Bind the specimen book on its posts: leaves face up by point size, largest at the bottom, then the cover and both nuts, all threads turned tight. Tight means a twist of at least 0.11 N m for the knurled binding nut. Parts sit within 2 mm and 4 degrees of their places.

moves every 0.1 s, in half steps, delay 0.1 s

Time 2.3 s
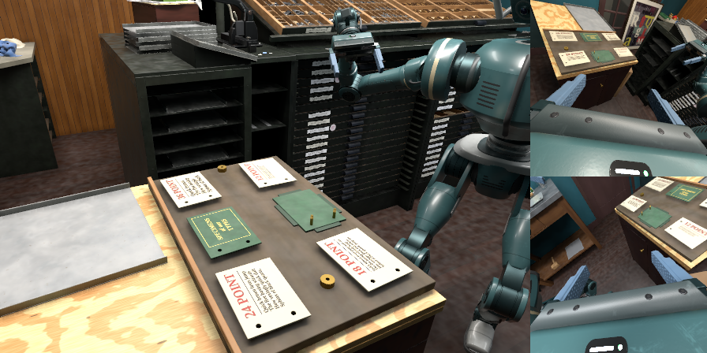C528 R567554508509554416401512497110e583585593 L636538414413542524520487597110e730573394

hold
B503498501
B511494502
B521489505
B531483507
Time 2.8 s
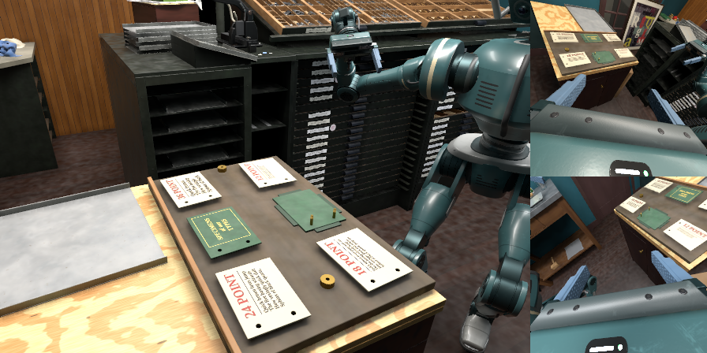C528 R564553507509554416401512497110e580585592 L633538412412542523520487597110e728573393

B540478509
B547475510
B552473512
B555471513
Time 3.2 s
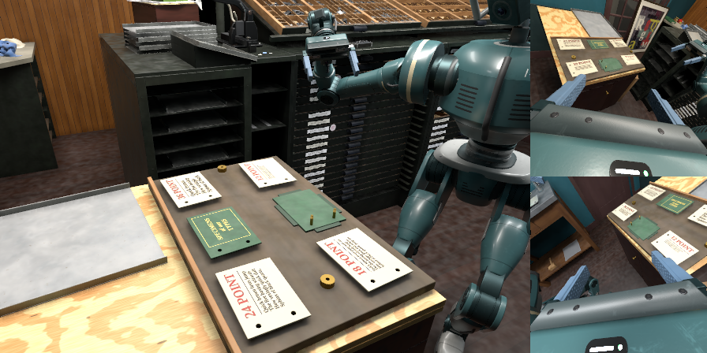C528 R544554495512554417401512494110e561585582 L617538402412543521517487598110e714573387

B556470513
B555470512
B552472512
B547475511
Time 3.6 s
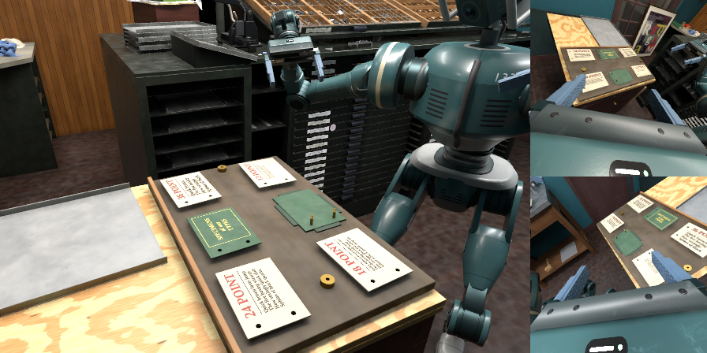C528 R519554478515554417401512490110e533584565 L595539389411543517513487598110e693573377

B541478509
B533482507
B523488505
B513493503
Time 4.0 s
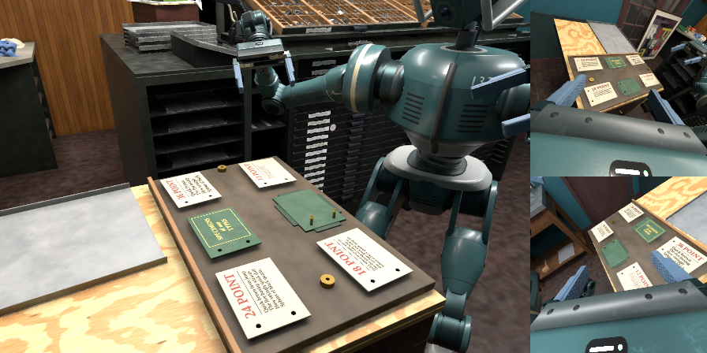C528 R502554466517554418402512487110e512584553 L580539379411543515510487599110e677573369

hold
hold
hold
hold
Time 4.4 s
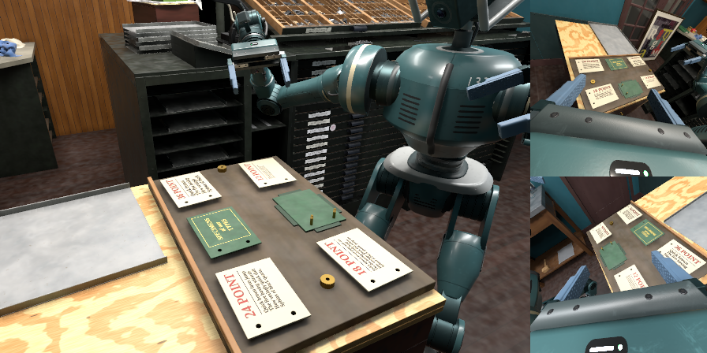C528 R501554465517554418402512487110e508584550 L579538378411542515510487599110e675573368

hold
hold
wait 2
R498500498
R499502494500498500500
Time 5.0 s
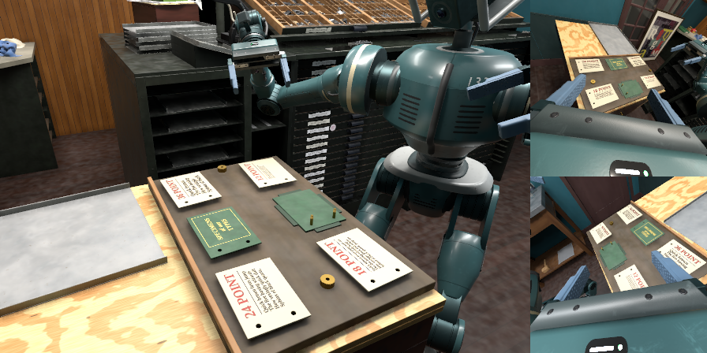C528 R501554465517554418402512487110e508585550 L579538378411543515510487599110e675573368

R497502492498496498500e495502491
R495502489498494498500e492504487
R496504485498492500500e492502487
R496506481498492500500e492502487
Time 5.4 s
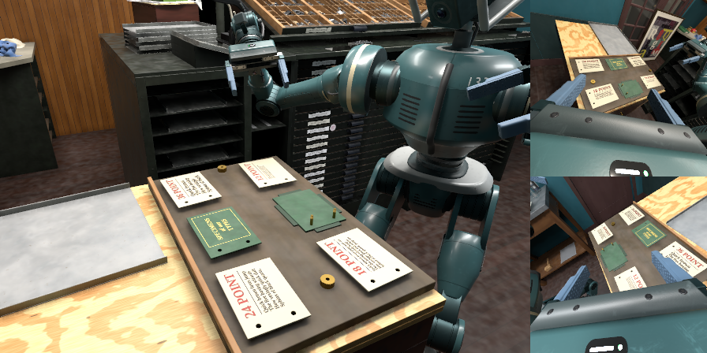C528 R500554462521553418402513483110e507585549 L579539378411543515510487599110e675573368

R495506479498492498500e490502485
R493506477498490498500e486500482
R493508473498490498500e486500480
R492510471498490498500e485498478
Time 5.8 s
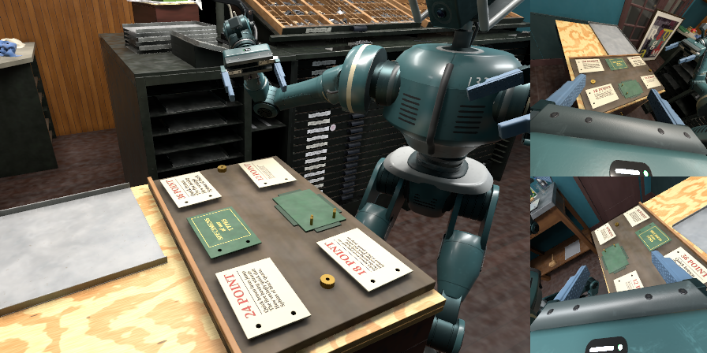C528 R499556458528552419404514476110e505585545 L579539378411543515510487599110e675573368

R492510469498488500500e485496478
R492512467500486500500e483496476
R493514465500488500500e483494474
R493516463500488500500e483494474
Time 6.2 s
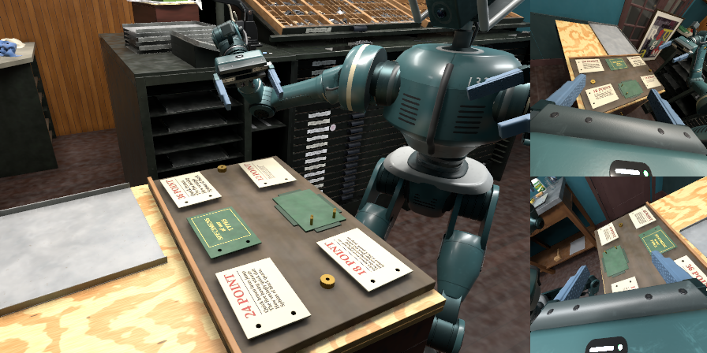C528 R497558450536551422407515467110e501584540 L579538378411543515510487599110e675573368

R491516460500488500500e483490474
R491518460502488502500e483488474
R491522460502488502500e483488474
R489524462504488503500e483486474
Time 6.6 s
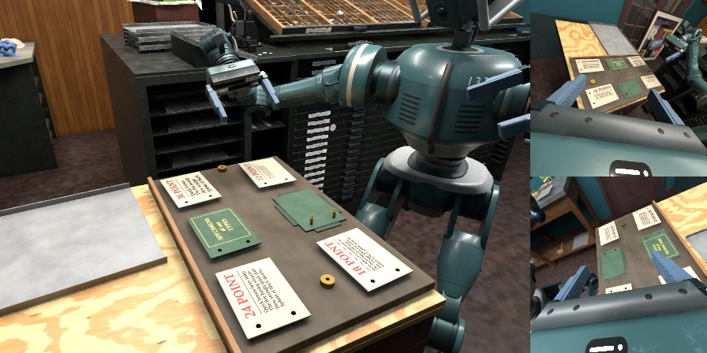C528 R496562441543552426410514458110e497582535 L579538378411543515510487599110e675573368

R487526464503490504500e485482476
R487526464503492506500e486480480
R484530466505492507500e486480480
R482530471505494507500e486476480
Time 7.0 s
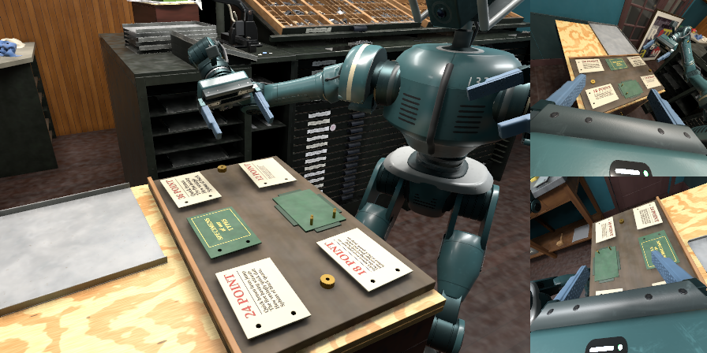C528 R493568433547556432414513451110e494578529 L579539378411543515510487599110e675573368

R479532475507494507500e490476487
R477532479507496507500e490476485
R472532482507496509500e492478487
R469534488507498509500e491474489
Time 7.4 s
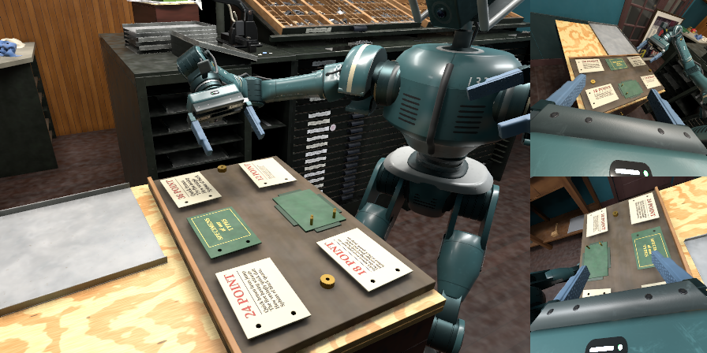C528 R488575428547562437415511448110e491573525 L579538378411543515510487599110e675573368

R469534492507498509500e493472493
R468532496507498511500e493476491
R466530500509500511500e495478493
R465528503509502509500e496476497
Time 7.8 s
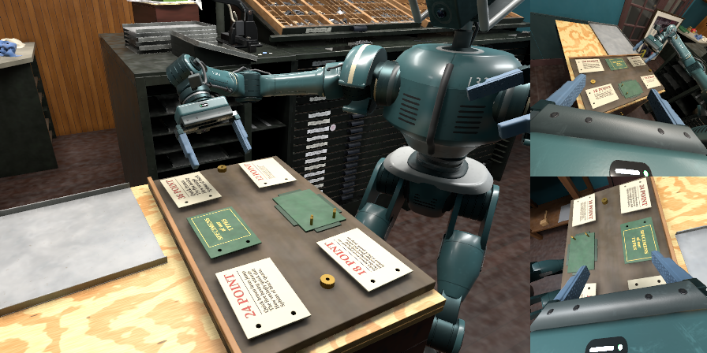C528 R481582426543568441416507446110e490568523 L579539378411543515510487599110e675573368

R465526507507502509500e496478497
R464524509507502509500e498480500
R464524511507502509500e500484502
R468520512505502509500e498486500
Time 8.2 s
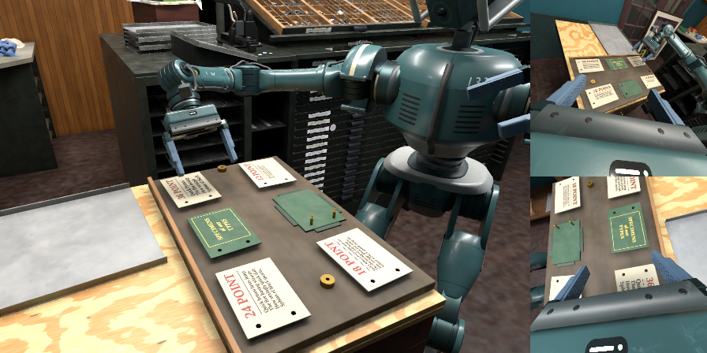C528 R473588428538574445415504448110e489563522 L579538378411543515510487599110e675573368

R470518514505502507500e498486500
R472516514505502507500e498486500
R474514513505502507500e500488502
R478510511503502504500e500490502
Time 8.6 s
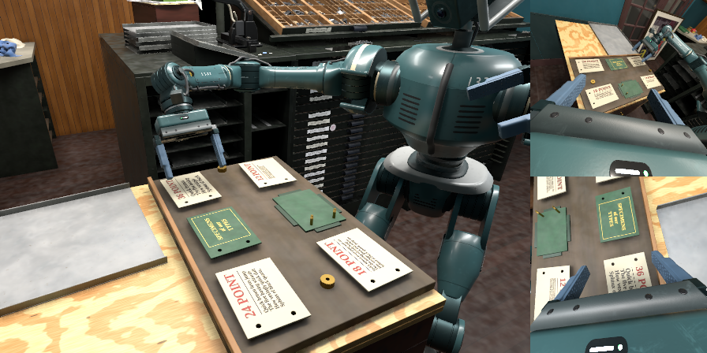C528 R466592431533578447414502449110e489560522 L579538378411542515510487599110e675573368

R483508510503500504500e500494500
R487508508e500498500
R491506507502502502500e500498502
Re500498502
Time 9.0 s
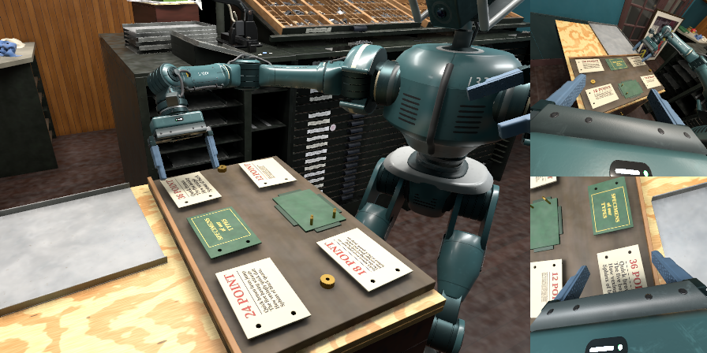C528 R463594433530580449414500449110e489558522 L579539378411543515510487599110e675573368

hold
R500500500
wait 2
R507514491
R515530482500498500500
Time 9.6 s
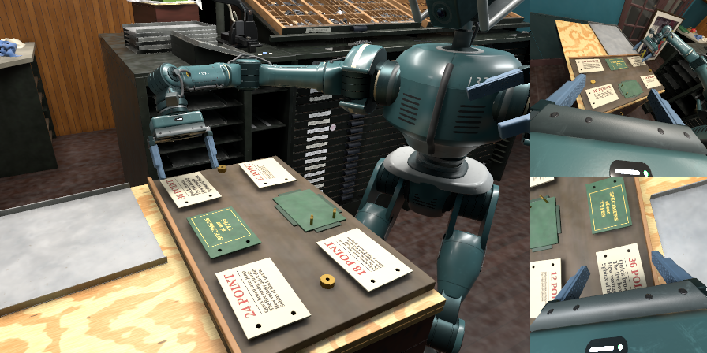C528 R462594433530581449413500450110e489558523 L579538378411543515510487599110e675573368

R519540476
R519542476500498498500
R515536480
R510526485
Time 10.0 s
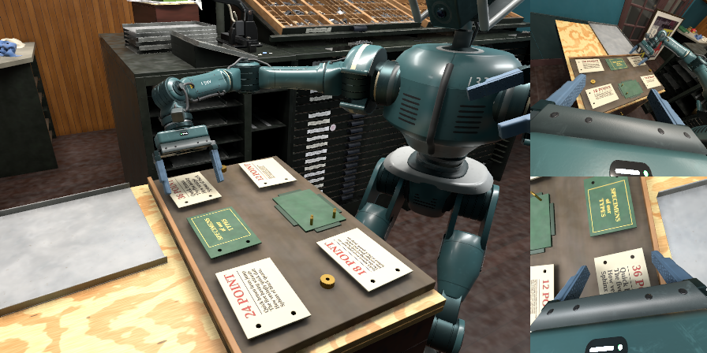C528 R466601428531581449414501449110e488560521 L579538378411543515510487599110e675573368

R505516493
R503508496
hold
hold
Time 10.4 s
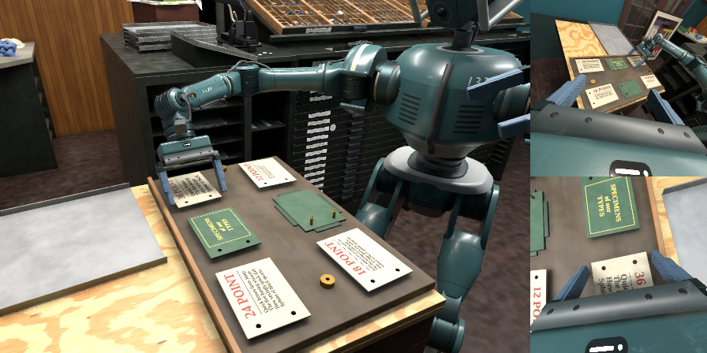C528 R468606426531580449414501449110e488561520 L579538378411543515510487599110e675573368

hold
R500500500500500500486
hold
hold
hold
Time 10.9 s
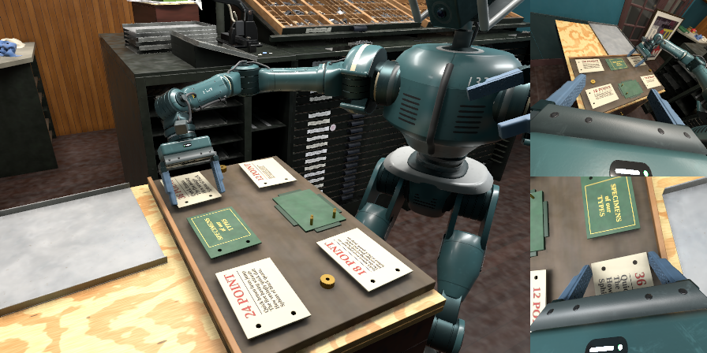C528 R468606426531580449414501449100e488561520 L579538378411543515510487599110e675573368

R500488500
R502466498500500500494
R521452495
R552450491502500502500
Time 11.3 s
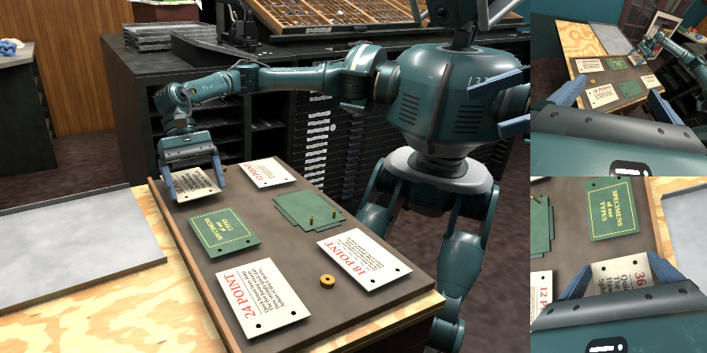C528 R468601426531580449414501449099e488561519 L579538378411543515510487599110e675573368

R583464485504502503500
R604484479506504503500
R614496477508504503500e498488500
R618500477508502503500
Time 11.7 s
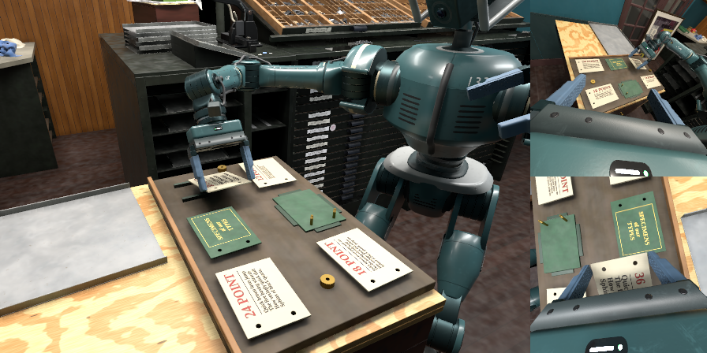C528 R488595422528583452413500451094e489559522 L579538378411543515510487599110e675573368

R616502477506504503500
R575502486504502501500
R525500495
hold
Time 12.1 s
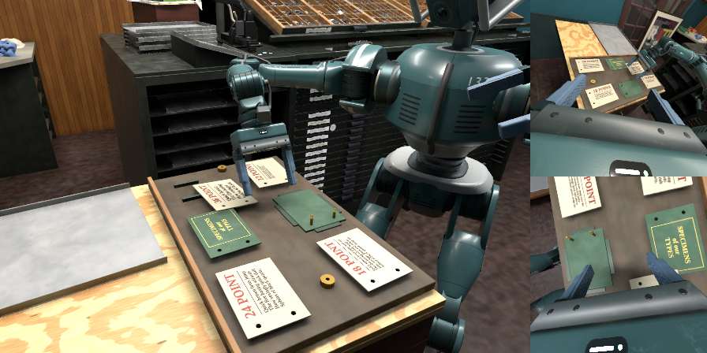C528 R507595419525586455412500452094e488557518 L579538377411542515510487599110e675573368

R500500500500500500516
R491498505
R474496511498498500500
R451496520496498497500
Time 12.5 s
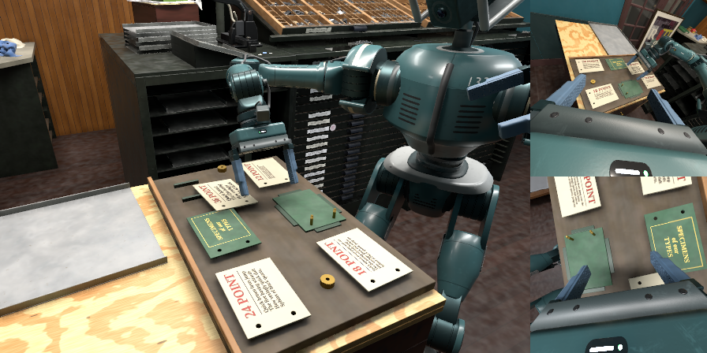C528 R506595419525585455412500452109e488557519 L579538377411542515510487599110e675573368

R430498527494496497500
R426500529492496497500
R434504528494496497500
R449506520496498497500
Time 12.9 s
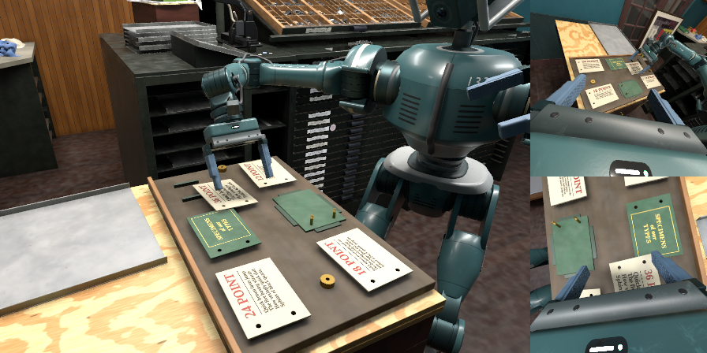C528 R491594425528583451414500450110e489558525 L579538378411542515510487599110e675573368

R468508512
R481506508498500500500
R489504505
hold
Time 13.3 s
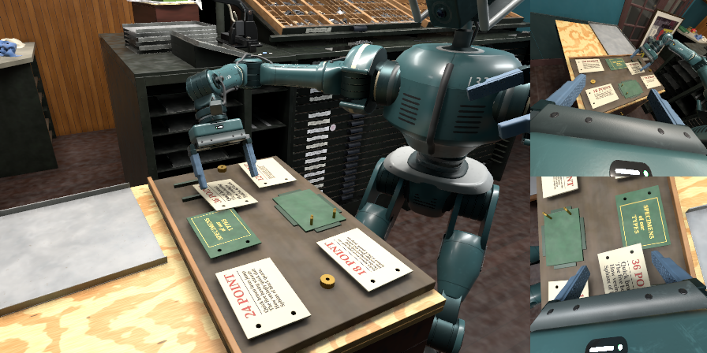C528 R485596427530581450414500449110e490558527 L579538378411543515510487599110e675573368

hold
R500500500
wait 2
R508508489496498501500
R515520478491498505500
R518528474491498507500
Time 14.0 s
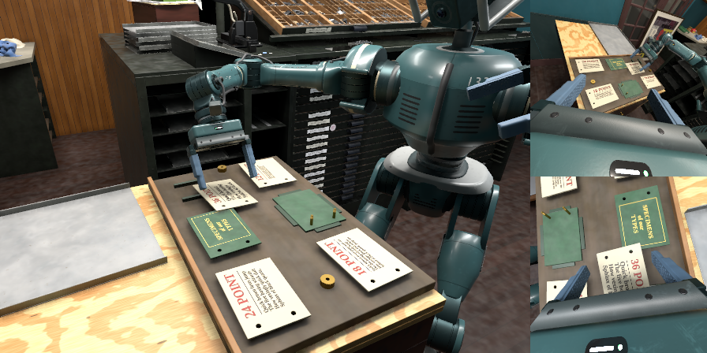C528 R485596427530581449414499448110e490558527 L579538378411543515510487599110e675573368

R516530474491500505500
R510528483494500503500
R503522494
R500516500
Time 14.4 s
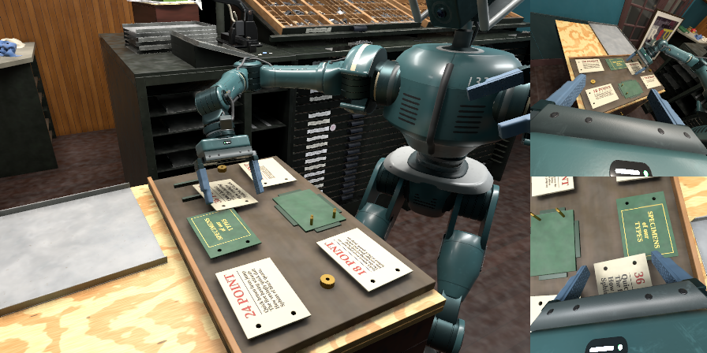C528 R489603422527579444415493448110e490560526 L579538377411543515510487599110e675573368

R500510502
hold
R500500500
hold
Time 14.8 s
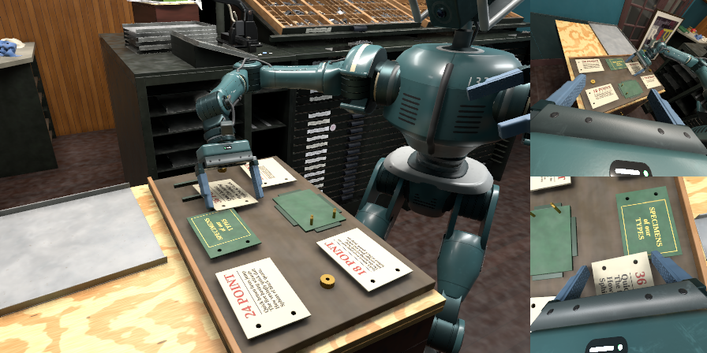C528 R489605422527578444415492448110e490561526 L579538378411542515510487599110e675573368

hold
R500500500500500500486
hold
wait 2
R500490500
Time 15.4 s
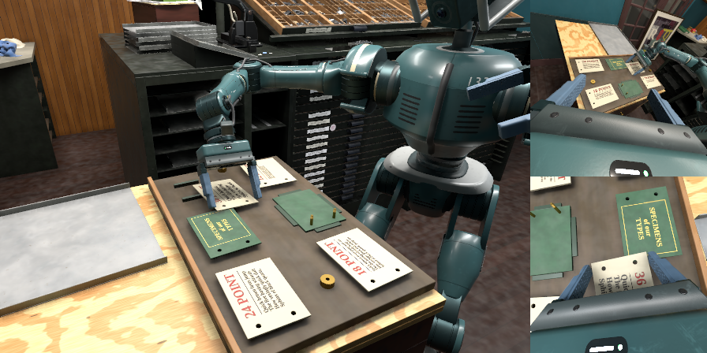C528 R489605422527579444415492448100e490561526 L579538378411543515510487599110e675573368

R500470500500500500494
R517456496
R541450491502502500500
R568460487508502501500
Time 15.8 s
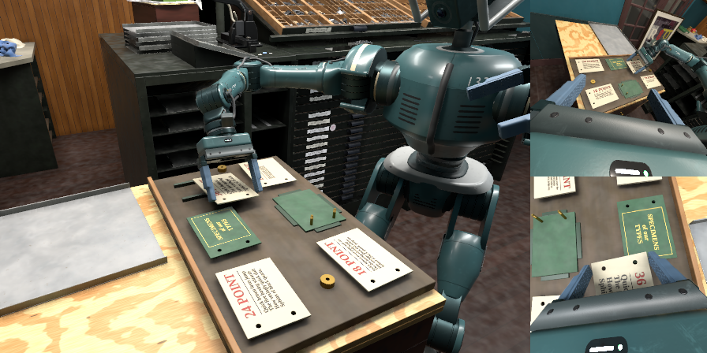C528 R490600421527578444415492448099e490560526 L579538378411543515510487599110e675573368

R591482484514504500500e490486468
R603498481518506500500
R607504482518508500500
R601508483516506500500
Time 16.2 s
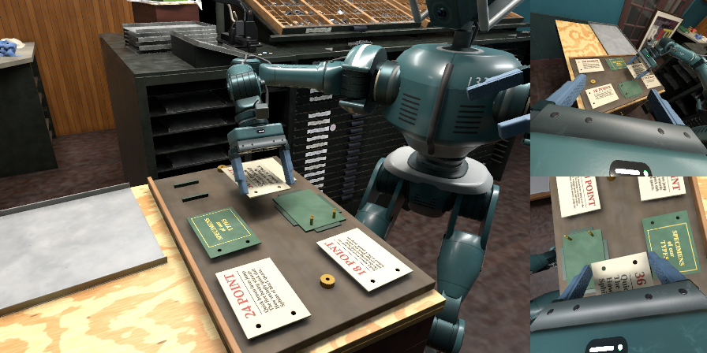C528 R508594418524584451413496450099e488557520 L579539378411543515510487599110e675573368

R589510483512504500500
R568512487506504499500
R543516492
R523514497
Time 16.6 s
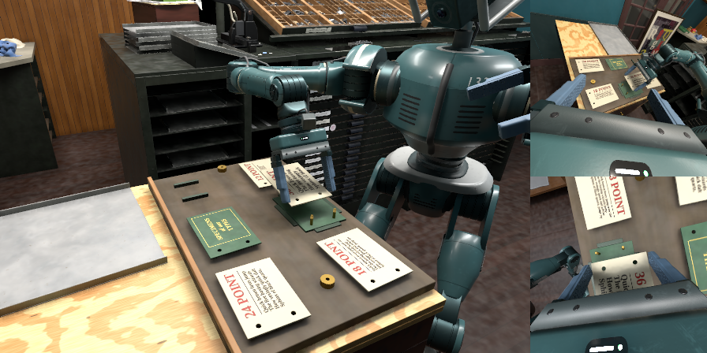C528 R528597415522588458411500454099e487557507 L579539377411543515510487599110e675573368

R512510498
R506506499
hold
hold
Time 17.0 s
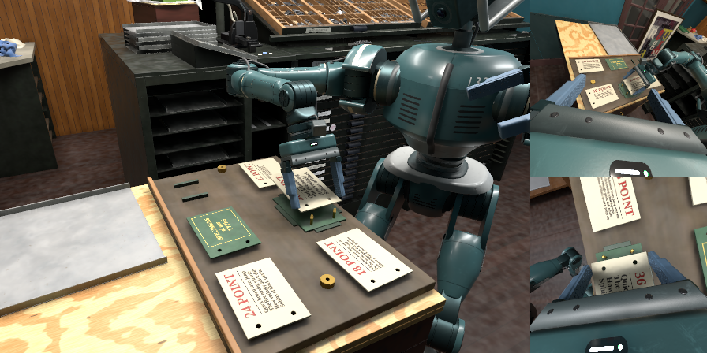C528 R531599414522588458411500454099e487558505 L579538378411542515510487599110e675573368

hold
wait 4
R506498489
R513498478
R513502476
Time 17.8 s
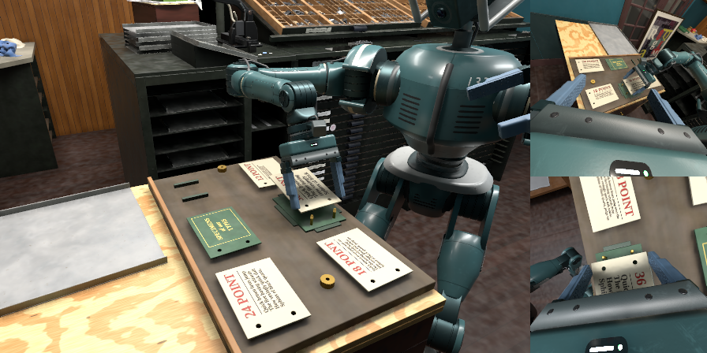C528 R532599413522588458411501454099e487558504 L579538378411543515510487599110e675573368

R509506481
R505508491
R502510498
R500510500
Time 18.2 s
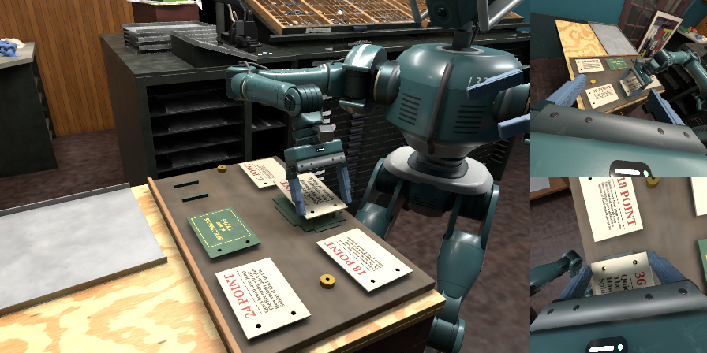C528 R534600409522588458411501454099e487558499 L579538378411543515510487599110e675573368

R500510500
R500512500
R500514500
R500516500493500495500
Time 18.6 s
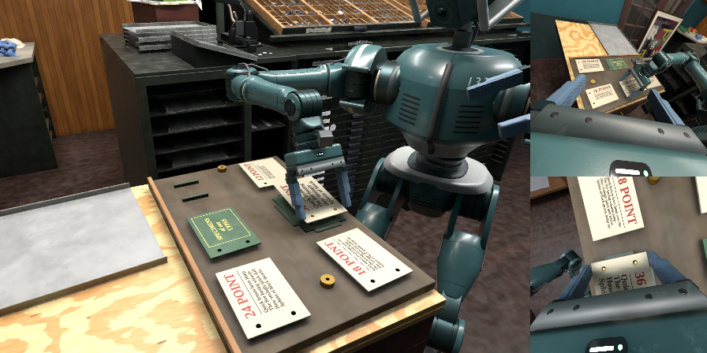C528 R534603409522588458411501454099e487560499 L579538378411543515510487599110e675573368

R500516502485500492500
R497512504487500494500
R498508502492500497500
hold
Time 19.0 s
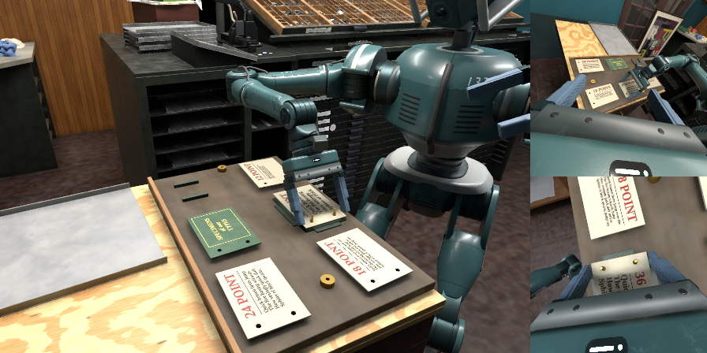C528 R534606410526584451411501454099e487562504 L579538378411543515510487599110e675573368

hold
hold
R500500500500500500511
hold
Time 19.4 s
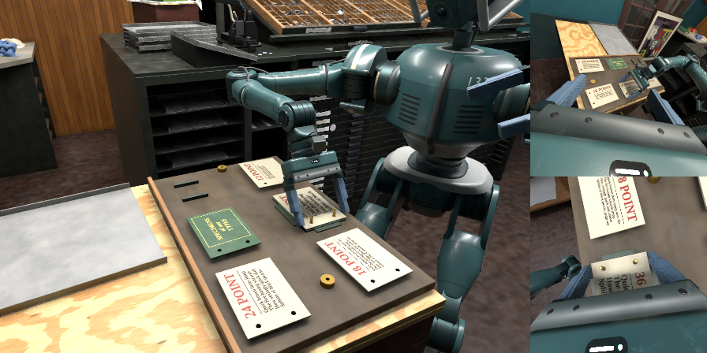C528 R534606410526583450411501454099e487563505 L579538378411543515510487599110e675573368

hold
hold
R500488500
R500466500e498484502
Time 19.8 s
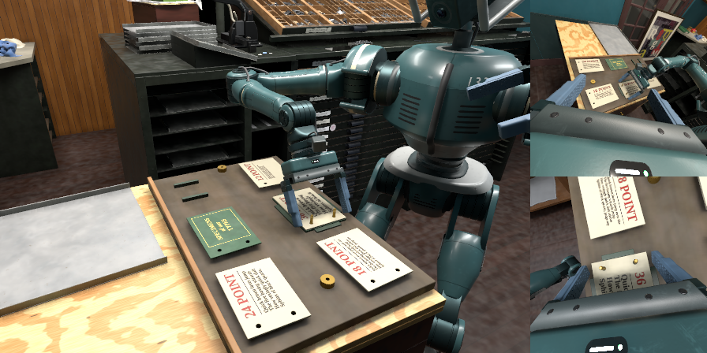C528 R534606410526583450411501454110e487563505 L579538378411543515510487599110e675573368

R494452485e497476490
R479446459
R467456431498500498500
R456474407496502497500
